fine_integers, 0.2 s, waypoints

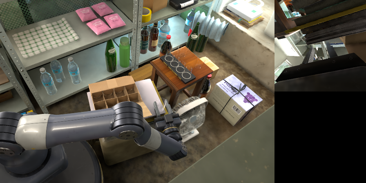R 619 -138 485, 45 89 9, -89 45 -1, 43. Base. Camera 149 -454 1298, 42 43 -80, 75 -65 5
61944,-13783,48517,-8145,13093,8736,4337,0,0,0

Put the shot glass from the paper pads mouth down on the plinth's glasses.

62778,-14023,51134,-8167,13085,8716,3895,12,-3,-3
